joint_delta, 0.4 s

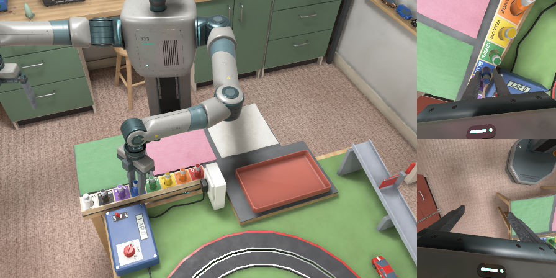R joints 124 77 -96 109 -73 113 -145, 449 -502 232, 0 0 -100, 0 100 0, 128. L joints 88 6 -83 74 83 -88 27, 685 -74 51, 10 -9 -99, 66 75 0, 35. Torso joints 558. Camera 1424 136 1130, -66 4 -75, 4 100 1

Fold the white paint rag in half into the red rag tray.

R494487501528515484578493 L516497510496512484499500
